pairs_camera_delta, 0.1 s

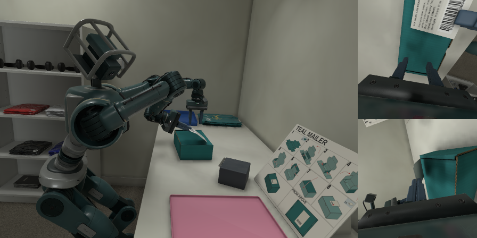R 50 49 1207, 89 38 24, -43 89 18, 0. L 91 15 1318, -7 96 26, -99 -3 -17, 47. Base. Camera 502, 7 -97 -25

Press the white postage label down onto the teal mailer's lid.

R: position x=-21 y=-10 z=+45 rotation rx=+0.4 ry=+0.3 rz=-3.2 grip=+1 | L: position x=+0 y=+0 z=+0 | base forward=+0 left=+0 turn_left=+0.0
